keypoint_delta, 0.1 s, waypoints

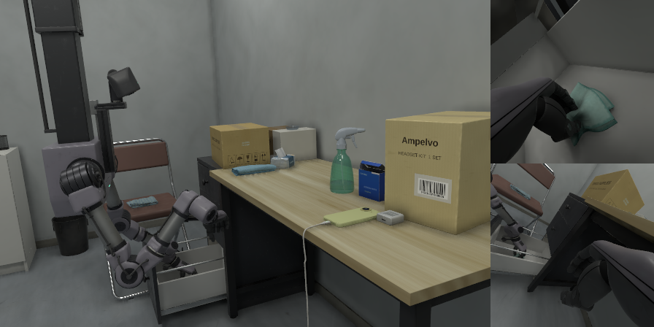R -153 540 1361, 5 95 31, 15 -31 94, 36, tips 15 22 124, 23 72 125, 5 72 125, -13 73 122, -34 73 109. L -356 1012 1839, 10 100 0, -100 10 0, 16, tips 16 -35 123, 22 -65 125, 5 -66 125, -12 -61 122, -31 -61 110. Base. Camera 1108, -1 19 98, 100 6 0

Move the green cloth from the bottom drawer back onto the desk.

R498501499500501495501498504t500500500i500499499m500501500r500500500l500501500 L495504498511498497482501498t501492498i500505499m500504499r500500500l500500500 B500500500
